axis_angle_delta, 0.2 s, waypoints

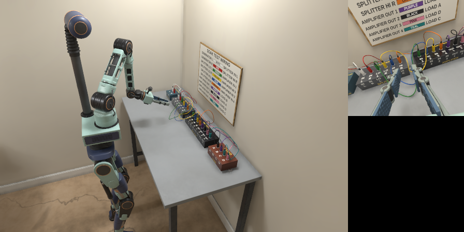R 479 226 174, 91 -3 -42, -4 -100 -1, 30. Base. Camera 41 -1360 1098, 25 80 -54, 95 -30 0

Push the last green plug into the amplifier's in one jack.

position: -3.8 3.8 1.1; rotation: -0.20 0.34 -0.92 1.9
base: 0.0 0.0 0.0
